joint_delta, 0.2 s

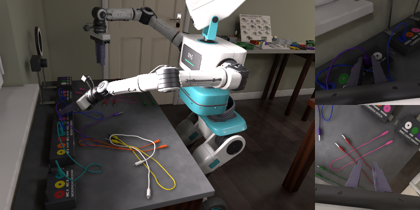R joints 123 41 -120 72 -65 91 0, 540 -318 923, 0 0 -100, 43 -90 0, 30. L joints 94 7 -122 61 -124 19 63, 740 -35 784, 71 -40 -57, -49 -87 0, 23. Torso joints 216. Base. Camera 667 994 1370, -31 -82 -47, -95 31 9

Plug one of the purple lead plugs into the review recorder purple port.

R500500500500500500500500 L498501501500496499502505 B500500500
